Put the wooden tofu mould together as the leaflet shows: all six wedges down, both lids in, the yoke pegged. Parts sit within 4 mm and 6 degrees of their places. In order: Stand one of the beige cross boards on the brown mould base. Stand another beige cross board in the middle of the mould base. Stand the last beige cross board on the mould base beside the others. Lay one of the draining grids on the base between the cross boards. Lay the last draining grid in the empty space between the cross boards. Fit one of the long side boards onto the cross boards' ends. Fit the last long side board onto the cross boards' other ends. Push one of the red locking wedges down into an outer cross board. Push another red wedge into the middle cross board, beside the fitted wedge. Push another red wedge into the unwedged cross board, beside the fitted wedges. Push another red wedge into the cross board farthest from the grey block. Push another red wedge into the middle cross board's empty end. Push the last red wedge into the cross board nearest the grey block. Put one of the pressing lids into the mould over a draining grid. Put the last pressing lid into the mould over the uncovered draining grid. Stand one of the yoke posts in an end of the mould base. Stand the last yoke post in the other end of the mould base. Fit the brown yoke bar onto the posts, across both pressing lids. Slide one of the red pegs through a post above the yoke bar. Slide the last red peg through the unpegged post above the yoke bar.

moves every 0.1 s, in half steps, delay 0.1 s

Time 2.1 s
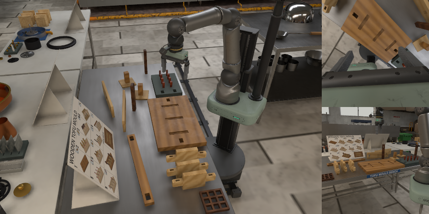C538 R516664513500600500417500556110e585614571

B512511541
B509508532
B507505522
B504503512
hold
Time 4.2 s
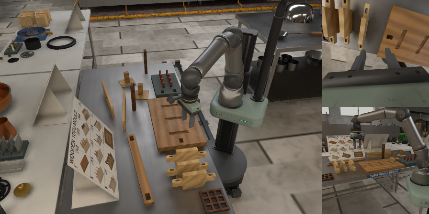C538 R526696462500600501456500590046e580626534

R498574450500532500500
R499566462500524500500
R499550479499516502500
R499534489499508502500
R500516497
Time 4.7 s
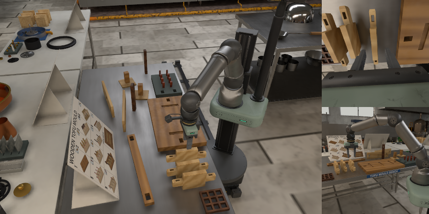C538 R526715450500600501483499599046e577634522

R500506500500502500500
hold
hold
R502516501
R502532501
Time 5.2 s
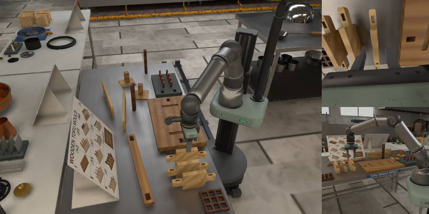C538 R526717450500600500485500599046e577635521

R502544501
R500544500
R500538500
R500526500
R502512501
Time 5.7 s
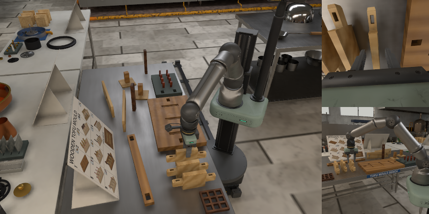C538 R526727450500600500485500599046e576637519

hold
hold
R500500500500498500460
R500500500500498500460
R500500500500500500463
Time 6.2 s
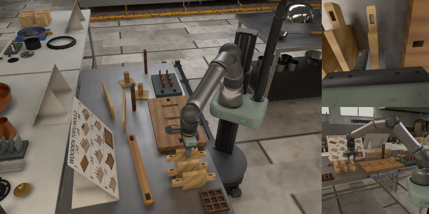C538 R526729450500600500484500599022e576637519

hold
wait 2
R500482500
R498464509
R495454536
R490456565
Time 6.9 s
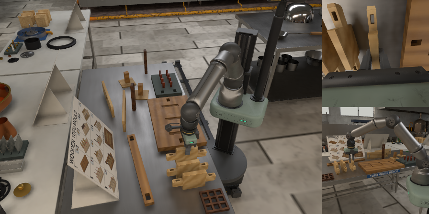C538 R526725451500600500484500599018e576636520

R486462590
R484472606
R483478613
R483482613
R483486613
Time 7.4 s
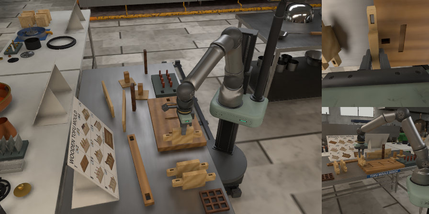C538 R522716479500600500484500599018e581622541

R483488613
R485488615
R483490613
R482492615
R483494613
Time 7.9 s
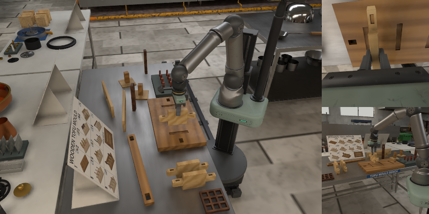C538 R518713507500600500484500599018e585616555

R485496615
R485500615
R483504613
R484508609
R485516595
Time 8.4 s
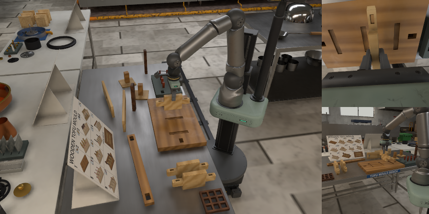C538 R513713538500600500484500599018e589613567

R488524574
R494528544
R498526519500500500500
R500516503
R500506500
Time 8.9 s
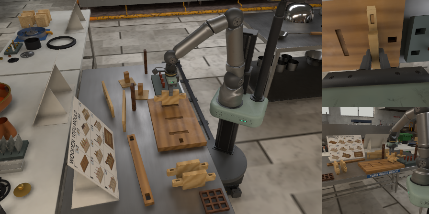C538 R511719555500600500484500599018e587613568

hold
hold
hold
R501502498
R500504497
R498506499
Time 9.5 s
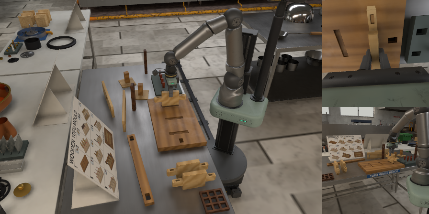C538 R511721555500600500484500599018e586614568

R500508500
R502508501
R500508500
R500508500
R500508500
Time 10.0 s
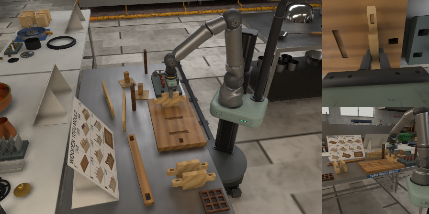C538 R511723555500600500484500599018e585614567

R500508500
hold
R500500500
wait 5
R500500500500500500516
hold
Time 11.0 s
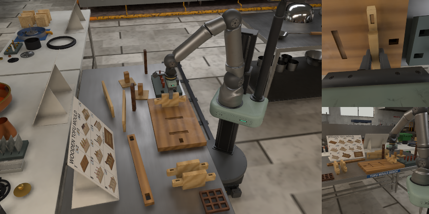C538 R511724555500600500484500599018e585614567

hold
hold
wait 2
R499478502
R500458500
R502448497
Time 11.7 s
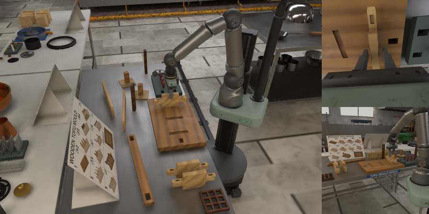C538 R511719555500600500484500599034e587613568

R501450486500498500512
R506460456
R510472425
R512484403
R511492390
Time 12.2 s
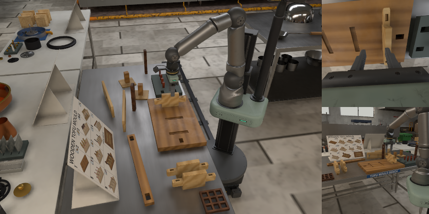C538 R512710543500600500483500599046e591613569

R513498384500498500500
R515502385
R514504387
R512506386498498499500
R514508387
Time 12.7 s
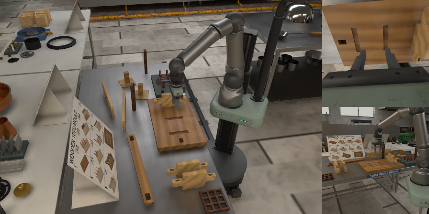C538 R516710512500600500482499598046e586615559

R514510387500498500500
R514508387
R512510386
R514510387497498500500
R514510387
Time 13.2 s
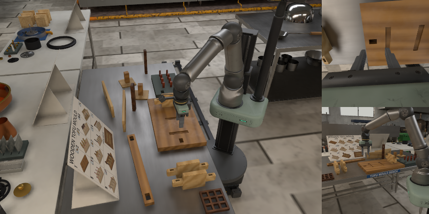C538 R520712481500600501481499598046e580621542

R514508387500498500500
R512510386500498500500
R514510387
R514510390
R513510401
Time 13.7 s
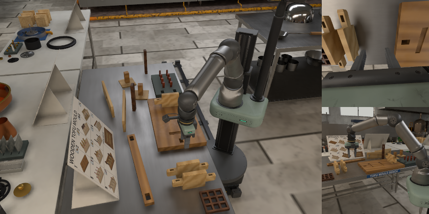C538 R524715450500600501480499598046e576634523

R509508416
R506504439497498500500
R505504461
R501500483
hold
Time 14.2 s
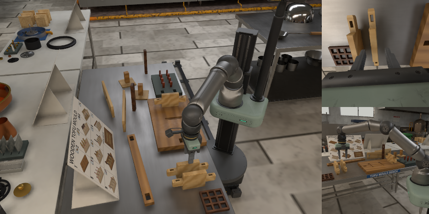C538 R526716432500600500479500598046e573648509

R500500500
hold
R500502500
R499516502
R499532502
R500546500
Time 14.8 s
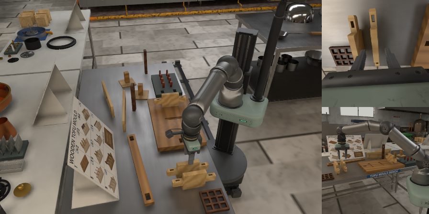C538 R526717432500600499479501598046e573648509

R500548500
R500540500
R500526500
R500514500
hold
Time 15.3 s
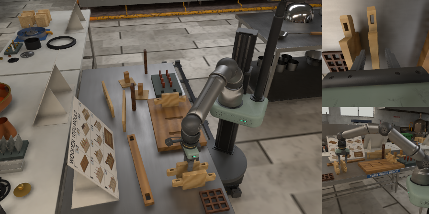C538 R526728432500600500479500598046e572650508

hold
R500500500500500500460
R500500500500500500460
R500500500500500500469
hold
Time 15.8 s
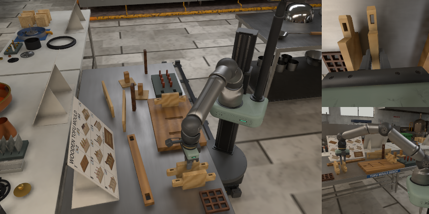C538 R526729432500600500479500598017e572650507

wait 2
R499482502
R498462509
R496454538
R493458568
R488464594500502500500
